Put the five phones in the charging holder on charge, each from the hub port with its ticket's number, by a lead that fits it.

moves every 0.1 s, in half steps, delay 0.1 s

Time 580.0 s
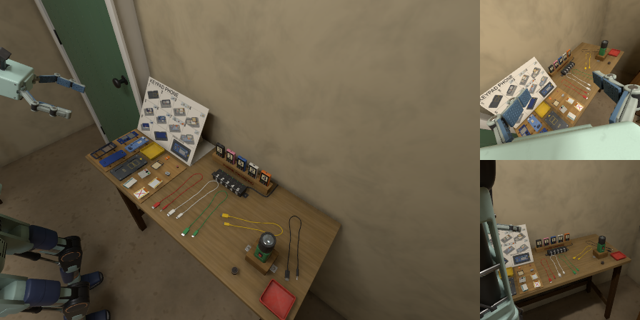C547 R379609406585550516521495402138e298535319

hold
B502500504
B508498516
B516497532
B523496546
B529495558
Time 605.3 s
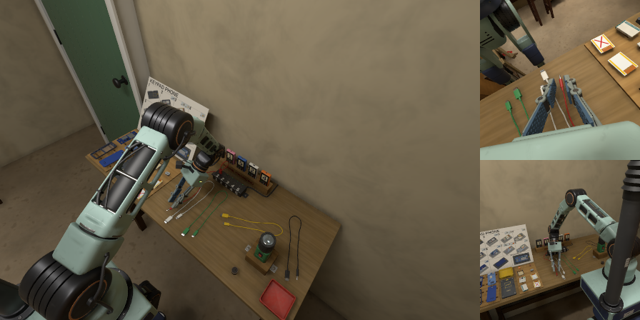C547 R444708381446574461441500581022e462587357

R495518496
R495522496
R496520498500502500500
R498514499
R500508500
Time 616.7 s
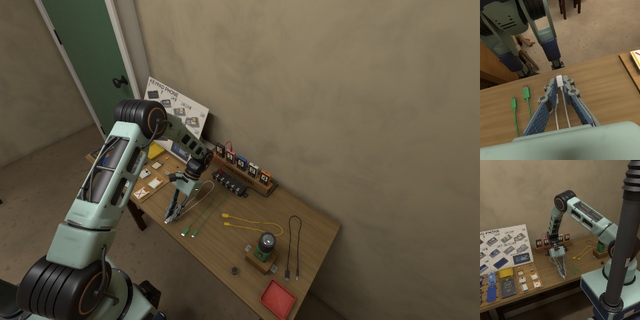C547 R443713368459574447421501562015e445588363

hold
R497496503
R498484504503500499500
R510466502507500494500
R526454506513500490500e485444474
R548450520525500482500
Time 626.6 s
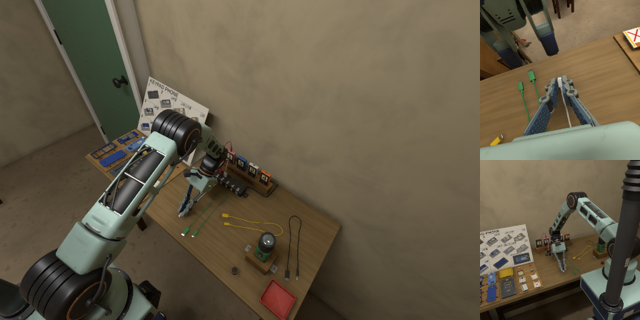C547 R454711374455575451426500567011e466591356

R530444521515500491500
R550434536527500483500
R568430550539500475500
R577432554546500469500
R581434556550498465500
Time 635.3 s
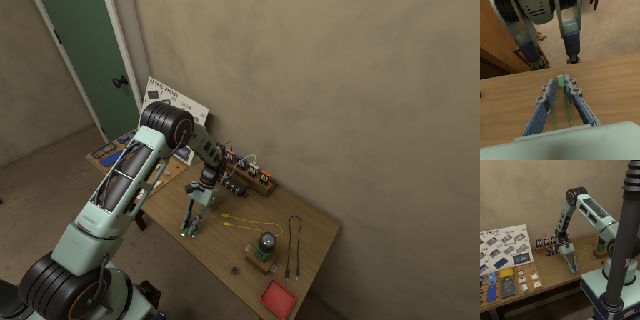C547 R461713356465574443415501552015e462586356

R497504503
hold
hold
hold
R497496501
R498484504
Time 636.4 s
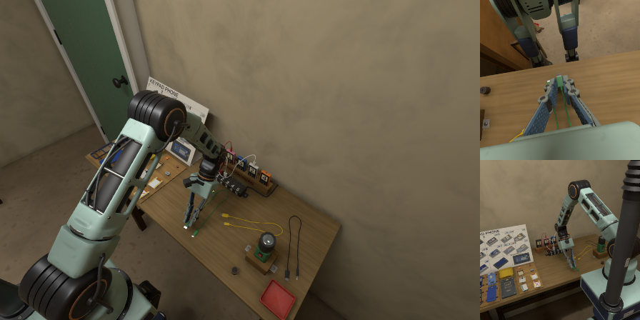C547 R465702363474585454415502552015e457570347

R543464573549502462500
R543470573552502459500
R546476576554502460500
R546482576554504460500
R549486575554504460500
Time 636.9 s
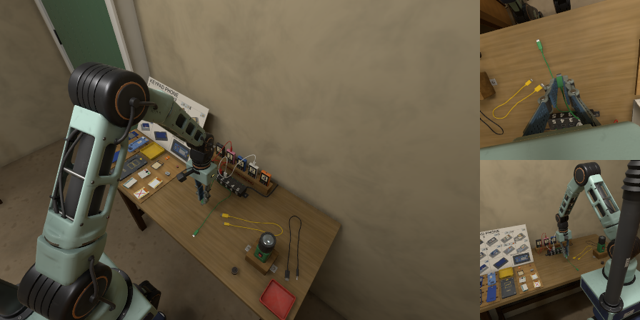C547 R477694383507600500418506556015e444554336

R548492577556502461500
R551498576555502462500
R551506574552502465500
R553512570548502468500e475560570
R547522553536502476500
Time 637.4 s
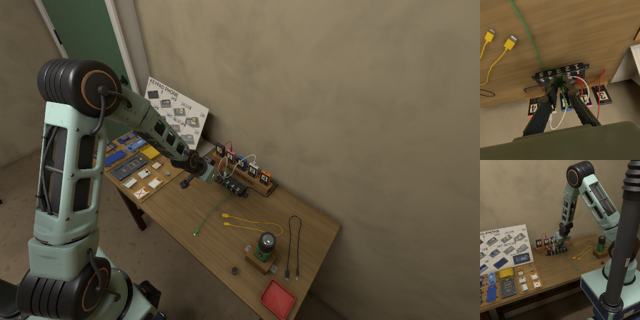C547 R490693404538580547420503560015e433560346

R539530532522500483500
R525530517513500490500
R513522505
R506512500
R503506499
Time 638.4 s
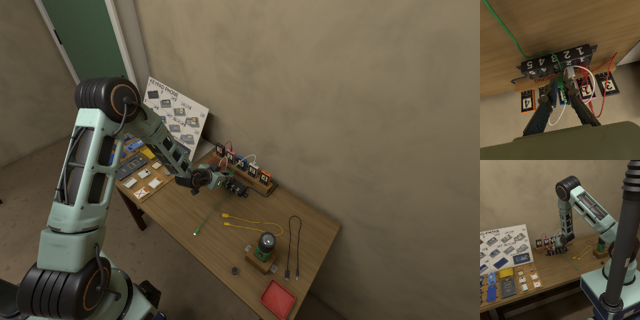C547 R497699410546567558421501561015e435571355

R500504500
R500508500
R500510500
R500510500
R500510500
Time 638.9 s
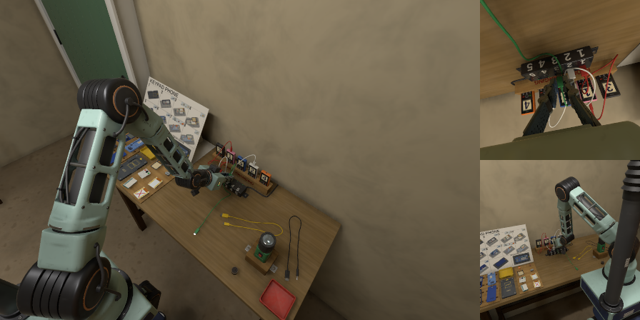C547 R497701411546567558421501561015e436572356

R500512500
R500514500
R498516499
R499520497
R497526497
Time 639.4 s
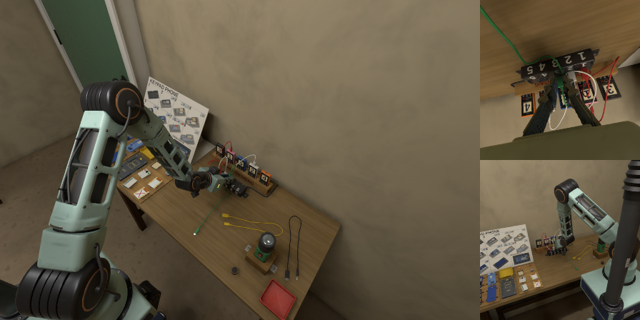C547 R497703410547566559421501561015e436575357

R497530497
R495534496
R497532497
R495524496
R499514497
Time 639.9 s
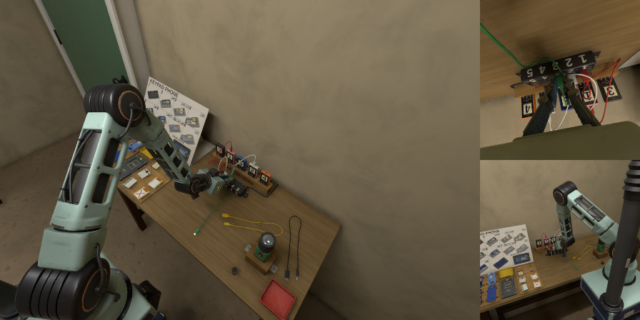C547 R497704410547565560421501561015e436577359

R500504500
R502502501
hold
R500502500
hold
R500502500500500500510
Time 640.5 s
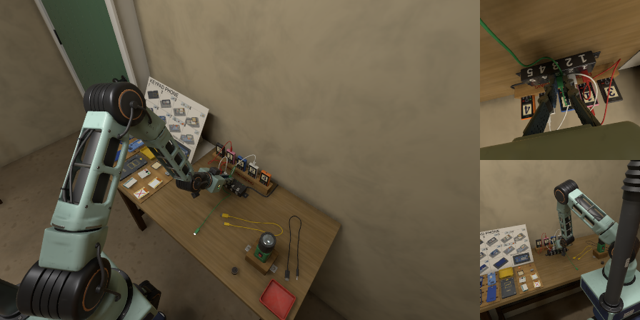C547 R497704411546567558421501561015e436575358

R500502500500500500505
hold
hold
hold
R497498497
R491490490
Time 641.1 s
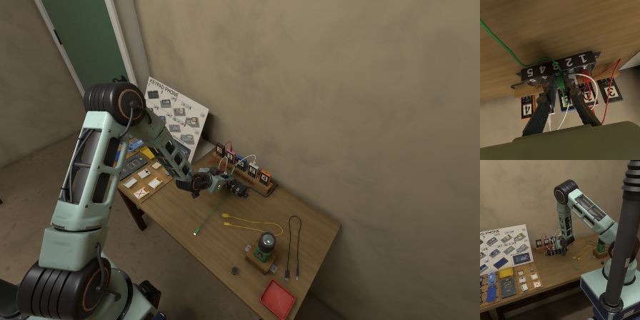C547 R497704410546567558421501561020e436575357

R484478480497500501500
R478472469492500503500
R471472455482500512500
R466476442470498520500
R463482432456498527500
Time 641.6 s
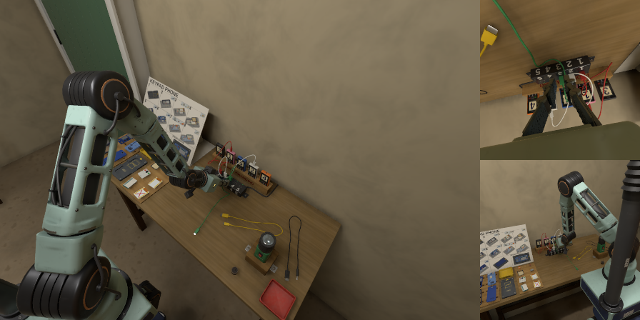C547 R490698400540578549420503560020e435562347

R463486428445498533500
R467490430440496535500
R469494428438496539503
R469500430439496542500
R468506432441496542500
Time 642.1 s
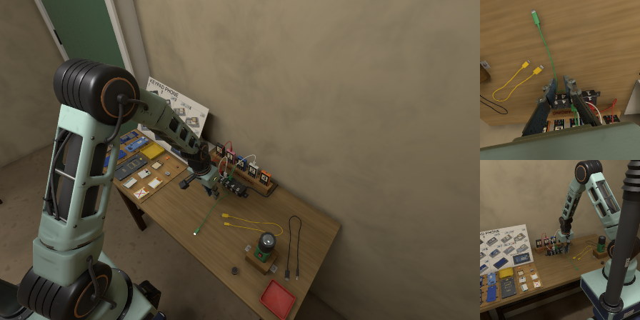C547 R481695380509600499417508555023e448555335

R469514430443496543500
R469520430443498543500
R470528433445498542500
R471534440453498539500
R477540451465498531500
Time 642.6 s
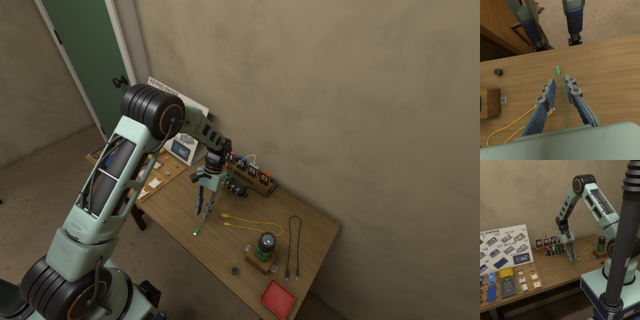C547 R473701362474583450413502549023e463575348

R486540466477500519500
R492530483488500508500
R496520494
R499510497
hold
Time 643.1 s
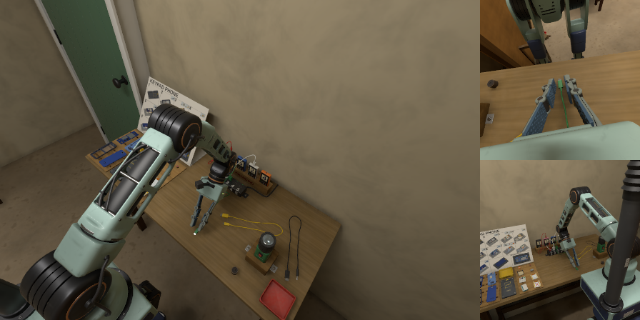C547 R471708357467574441413500549023e467585353

R500502500
hold
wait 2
R501502498500502500500
R502504496500504500500
R502510494500506500500
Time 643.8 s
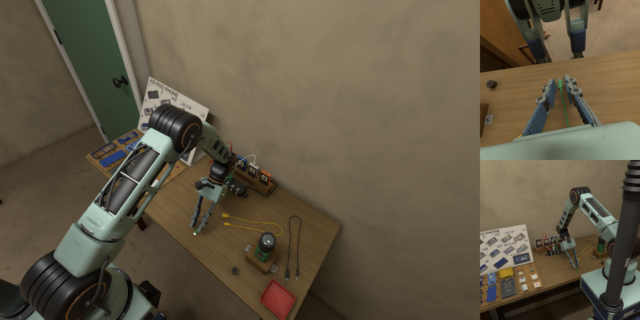C547 R471709356467574442413500550023e468586352

R502514494500506500500
R502518496
R501518498502502501500
R500512500
R500506500
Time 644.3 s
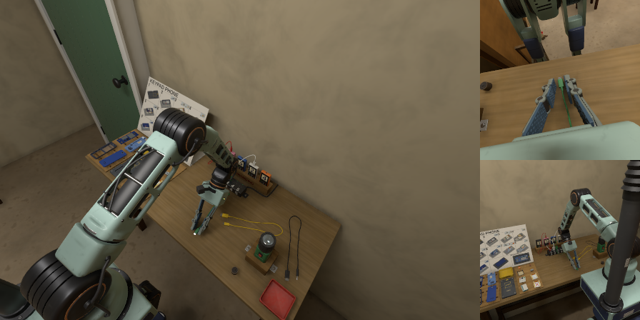C547 R471713356464574443415500553023e470588353

R499506502
R500506500500500500477
hold
hold
hold
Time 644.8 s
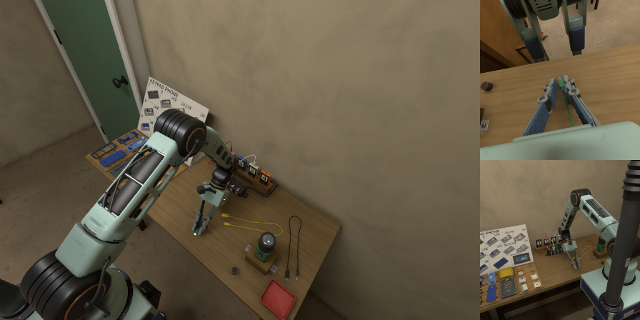C547 R472713355465574443415500553011e470589353

hold
hold
R497504503
hold
hold
R497494503
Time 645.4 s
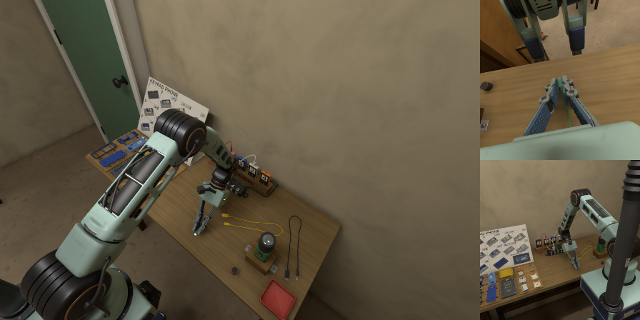C547 R472713355465574443415500553011e470589353

R496482505503500499500
R500462515506500496500
R502448531510500491500
R506440557518500484500
R508438579526500479500
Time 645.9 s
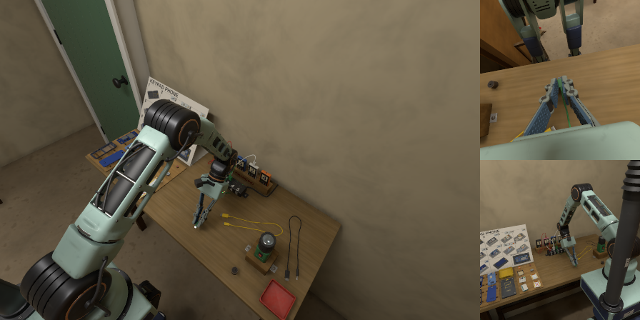C547 R472700365472583452415502553011e464577349

R509440593536502472500
R510442600543502466500
R509446602547502466500
R511452602547502466500
R513458603547502466500
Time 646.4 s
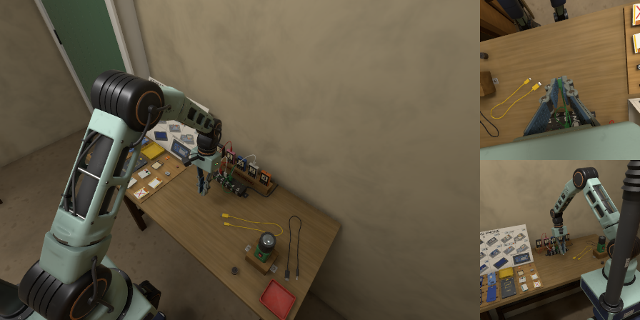C547 R474687390497599487417505556011e449558339

R512460605547502466500
R512464605547502466500
R514468606547502466500
R515474608549502466500
R515480608549502466500
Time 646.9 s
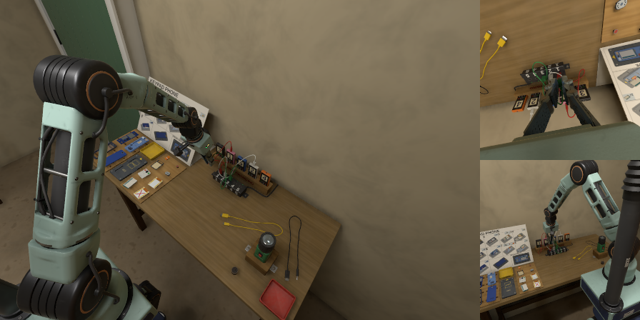C547 R478678420528591531420505560011e433554339

R516488607546502469500
R517496605540500473500
R518508586528500479500
R517520562520500484500
R513524536513500490500
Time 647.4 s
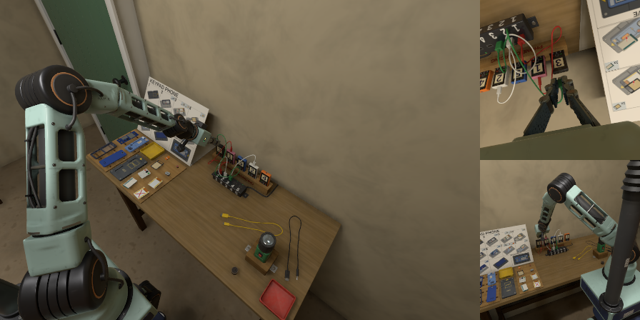C547 R482678444545569556421502561011e410570353

R509524515
R507514503
hold
hold
R500502500
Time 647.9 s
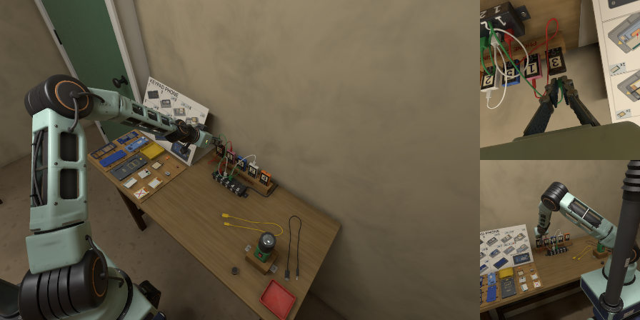C547 R483681446546567558421502561011e409574356

hold
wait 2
R503504499
R504508500
R504510500
R502510501
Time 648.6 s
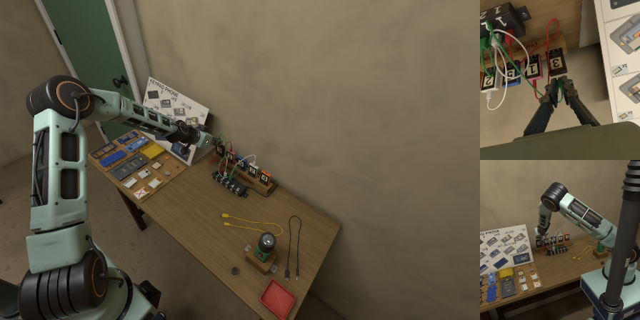C547 R484682446546567558421502561011e409575357

R500510500
R500512500
R499514497
R497518497
R497524497
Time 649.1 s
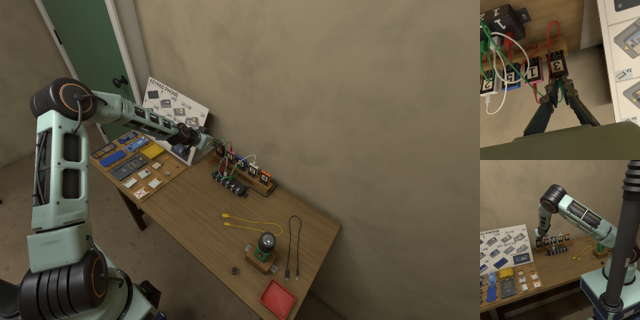C547 R484684446546566559421501561011e408578358

R497526497
R496526494
R498520495
R500512500
R503504503
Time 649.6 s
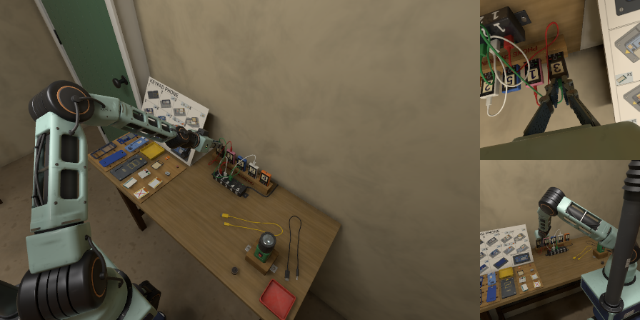C547 R483685446547565560421501561011e407579359

R503502503
R502502501
hold
hold
R500502500500500500510
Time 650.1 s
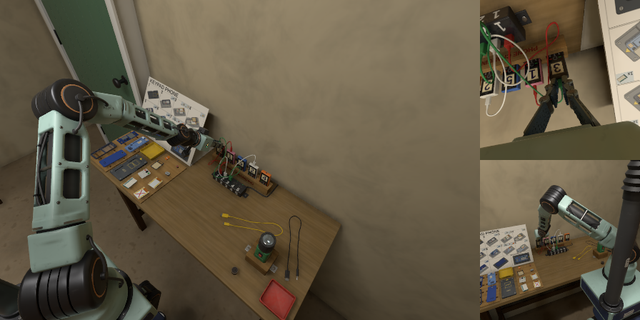C547 R484685446546567558421502561011e409578358

R500502500500500500505
hold
hold
hold
R496498494
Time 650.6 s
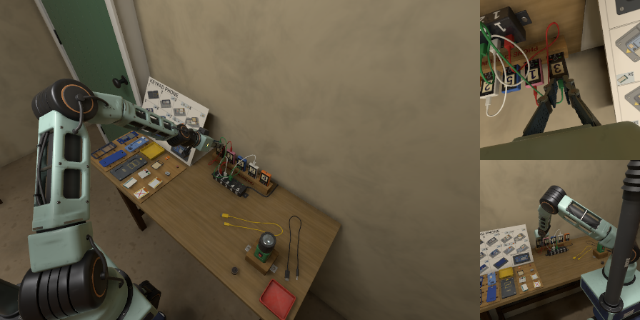C547 R484686446546567558421502561016e409578358

R488498486
R479496474
R472494462
R471494446494502504500
R477498432485506509500
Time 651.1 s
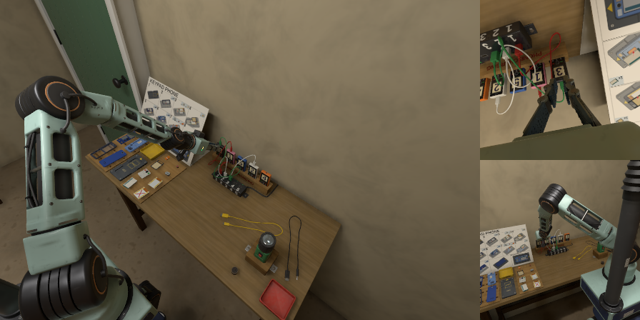C547 R478684438546568557421502561016e403573354

R495504424477512519500
R511508422467518527503
R526508424461528536500
R529506426461536542500
R531508426463544545500
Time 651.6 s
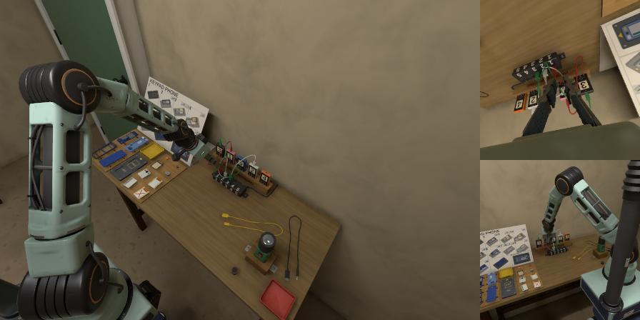C547 R481686417533591525435503576019e428559345

R532512424468550550504
R533518427475552548500
R536518426482552549500
R537522422487552551500
R541524419493552553504
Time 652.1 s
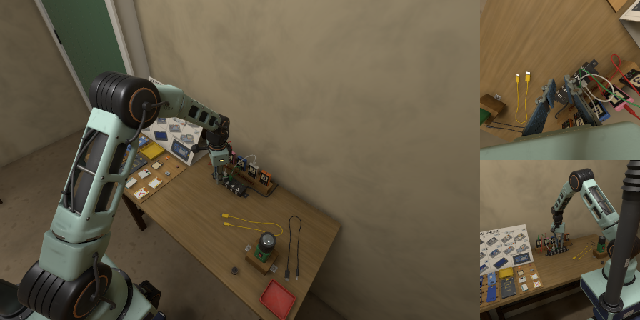C547 R490691396493600496478502597023e455565343

R542530420497548559500
R542534420500542561500
R538538425504532558500
R532542429506524552500
R521546446508514538500
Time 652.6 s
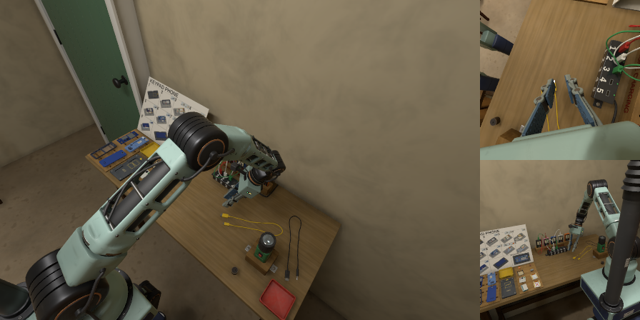C547 R500700375443582507513501599027e488582332

R510544465507506525500
R501532487502502512500
R497522497
R497510501500500500500
R498504499
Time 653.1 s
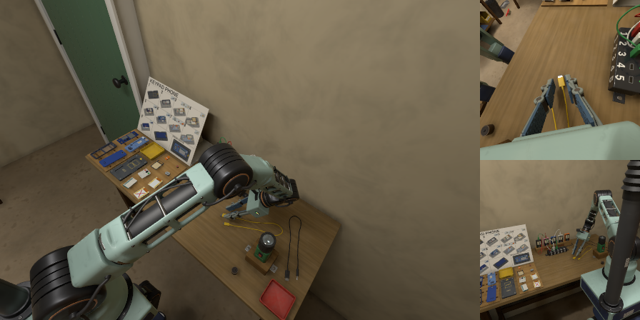C547 R501708371434574511516500599027e496593330

hold
hold
hold
R500504500
R497510501
R495518502
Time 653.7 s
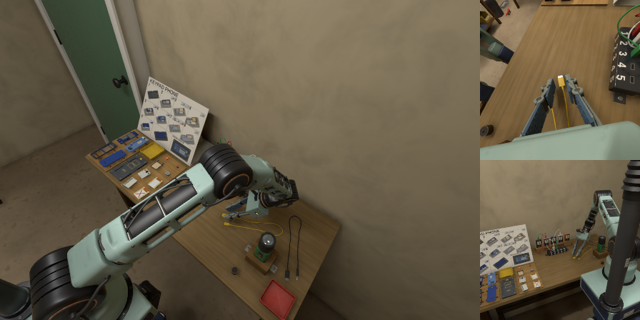C547 R501709370434574511516500599027e496593330

R495522502
R497520501
R498512499
R500506500
R500504500498500499473
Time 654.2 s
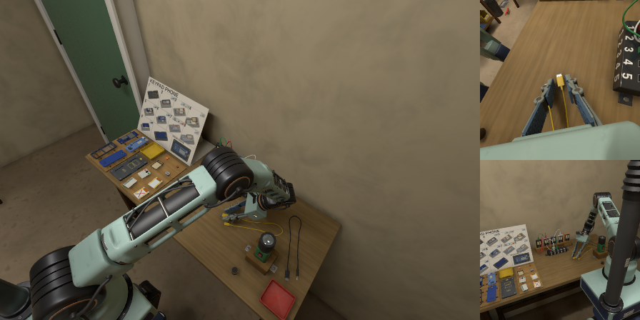C547 R500713371434574511516500599027e497596330

hold
hold
hold
hold
hold
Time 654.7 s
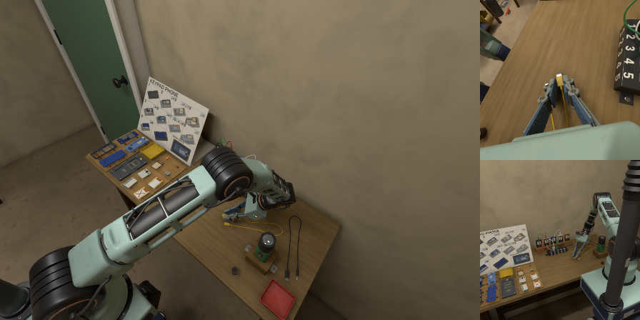C547 R500713370434574510516501599015e497596331

hold
hold
R499498502
R499490502503500499500
R500478500503500497500
R504468502505498493500
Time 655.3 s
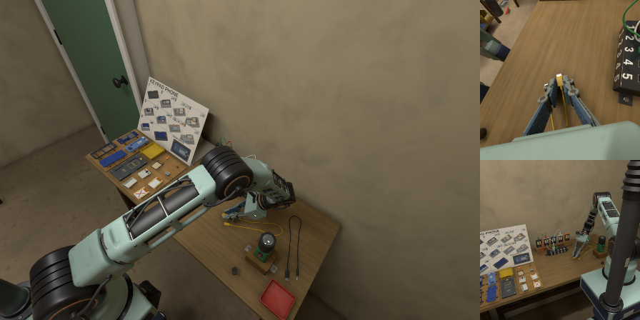C547 R500712371434575511516500599015e496593330

R513460505513494484500
R519456510524488473500
R526456515532482459500
R528458521537478448500
R528462525538474442500
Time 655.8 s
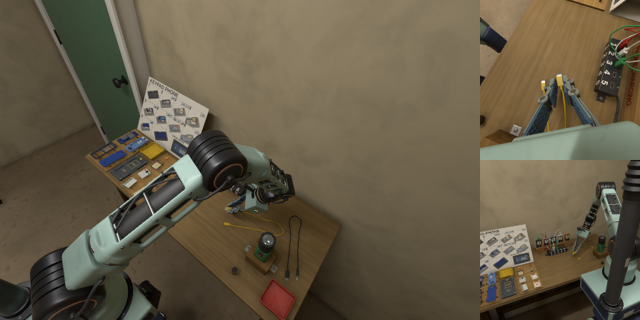C547 R505701374454586522502476597015e488573322

R527466529534472440500
R524470536530470439500
R522474540525470435500
R516482544522470431500
R511488546518472432500
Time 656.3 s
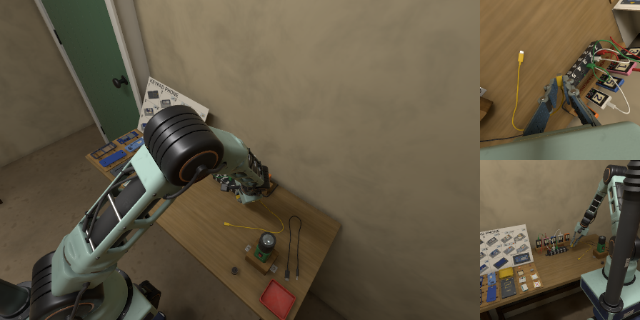C547 R511692383498591542455461581015e480558311

R505494550513474429500
R499502554510476430500
R490512554507480438500
R486522548504484450500
R488530534501490466500
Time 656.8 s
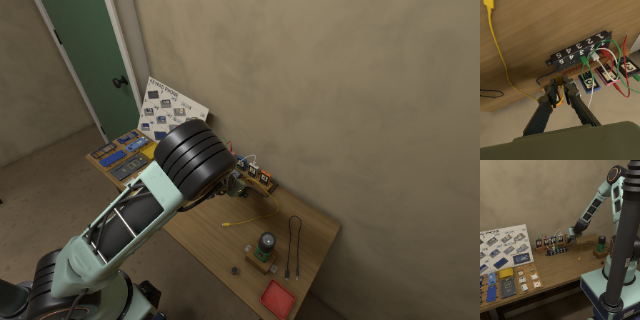C547 R510693397538574555423493563015e487567315

R495530517500496478500
R499522508
R500514504
hold
hold
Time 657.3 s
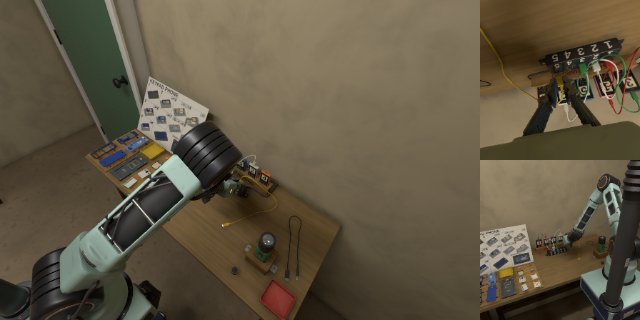C547 R509699401546568557421503561015e489573322

R500502500
hold
hold
hold
hold
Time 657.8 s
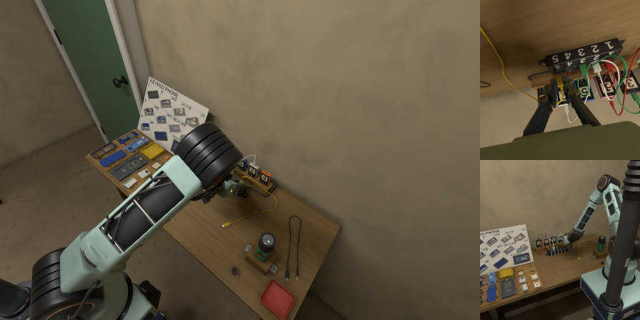C547 R509699401546568557421503561015e489574322

hold
hold
hold
R502502501
R501506503
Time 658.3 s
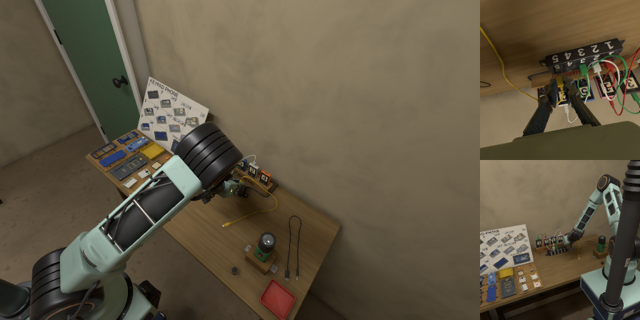C547 R509699401546568557421503561015e489574322

R499508502
R499506502
R500508500
R500510500
R500512500
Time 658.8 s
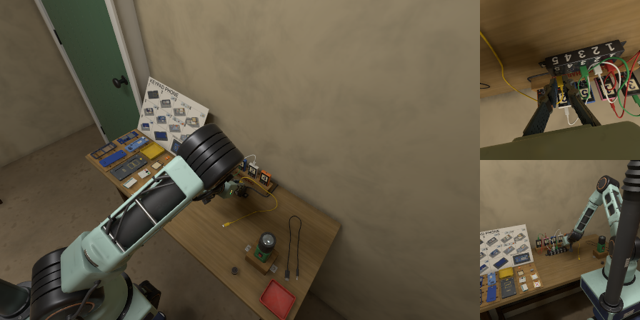C547 R509701401546568557421503561015e490576323

R498516499
R499520497500500500500
R497524497
R497528497
R497532497e512522503
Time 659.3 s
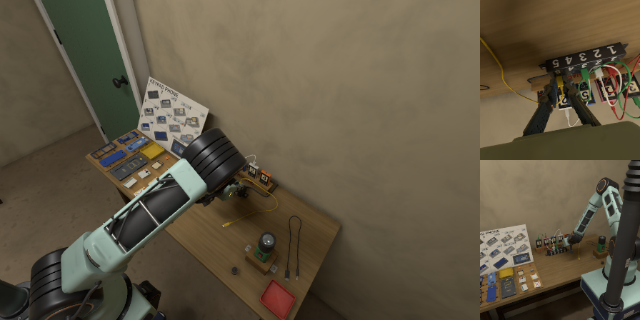C547 R509703401548566558421503561015e492579324

R498528495
R496522494
R499512497
R500502500
R502500501
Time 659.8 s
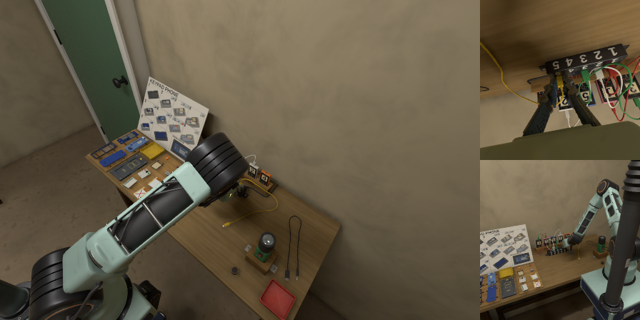C547 R509704402547566558421503561015e492579323

hold
hold
R500502500500500500510
R500502500500500500505
hold
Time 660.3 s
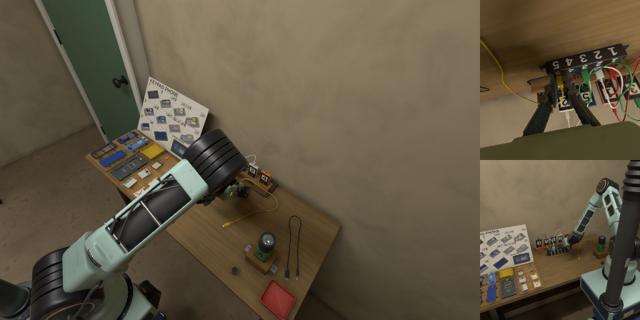C547 R509704402546568557421503561020e492578323

hold
R498498499
R497494497
R493488491
R489482485
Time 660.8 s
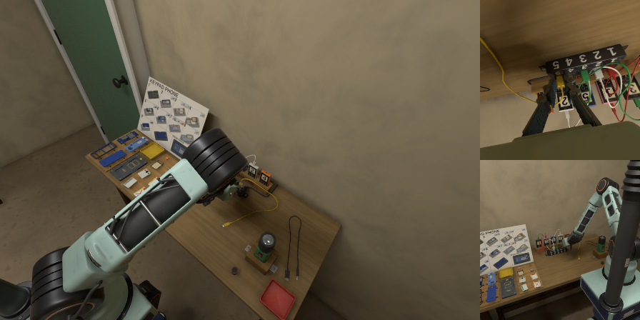C547 R508702401546568557421503561020e491577323

R486478477499500508500
R483476469497502518500
R484476461495502533500
R489480454490502550500
R495486450485502561500
